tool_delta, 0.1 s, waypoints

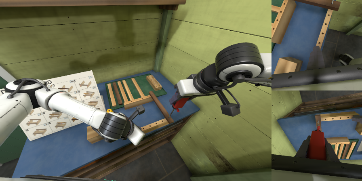R 193 332 266, -5 93 37, -99 -1 -12, 42. L 15 481 195, 30 90 32, 73 0 -68, 0. Base. Head 5 45. Camera 1357, 0 70 71, 100 0 0

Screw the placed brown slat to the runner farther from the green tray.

R506498511502503501490 L495499507499498501501 B500500500 E501497
